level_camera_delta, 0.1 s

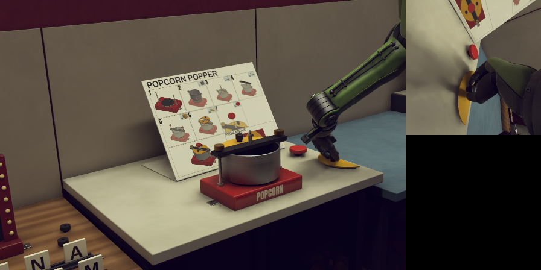R 348 499 1436, 52 83 18, -31 -1 95, 20, tips 15 28 124, 23 63 126, 6 64 125, -10 40 66. Base. Camera 528, -1 28 96, 100 5 0

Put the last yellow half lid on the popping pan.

R500500500500500500492t500504500i500494500m500495500r500500500 B500500500
